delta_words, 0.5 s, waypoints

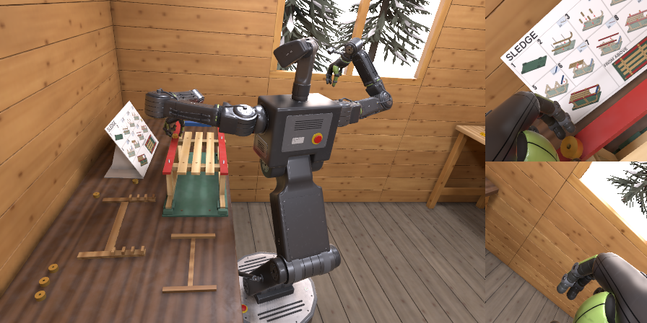R 494 353 1557, 0 100 0, -19 0 98, 34, tips 15 22 125, 24 71 126, 6 72 126, -10 40 66, -22 39 60. L -290 611 1346, 0 100 2, 100 0 0, 31, tips 15 -24 125, 24 -69 125, 6 -70 125, -10 -41 66, -22 -39 60. Base. Camera 831, 4 48 87, 100 -7 0

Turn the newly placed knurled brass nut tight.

R right 0 open 1t500500500i500500500m500500500r500500500l500500499 L left 1 up 1 away 1 tipnear 1 ccw 44 close 12t500496500i500508500m500507500r500500500l500500500 B500500500
